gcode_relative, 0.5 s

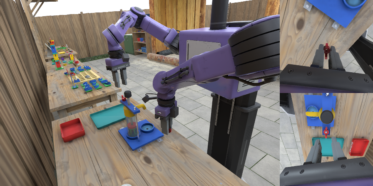R 463 -137 273, 0 0 -100, 94 35 0, 30. L 344 68 103, 0 0 -100, -87 -49 0, 18. Base. Camera 616 547 525, -30 -86 -41, -92 37 -10

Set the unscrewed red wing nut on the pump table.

T1 G91 G1 X0.0 Y0.7 Z-0.2
T2 G91 G1 X-23.0 Y19.7 Z-65.0 A0.0 B0.0 C0.0 S0.0
